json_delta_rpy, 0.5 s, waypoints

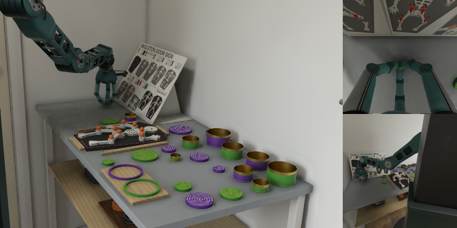R 195 581 24, 1 0 -100, 9 -100 0, 10, tips 0 -13 152, 11 6 151, -12 7 151. Base. Camera 658 -1321 593, -9 95 -30, 99 10 4

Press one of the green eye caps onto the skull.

{"arm": {"position": {"x": 50.2, "y": -63.3, "z": 42.9}, "rotation": {"roll": -0.4, "pitch": -0.2, "yaw": 3.4}, "grip": 0.00, "thumb": {"thumb_x": 0.0, "thumb_y": 17.1, "thumb_z": -9.6}, "index": {"index_x": -20.9, "index_y": -11.9, "index_z": -14.8}, "middle": {"middle_x": 22.2, "middle_y": -12.5, "middle_z": -14.5}}}
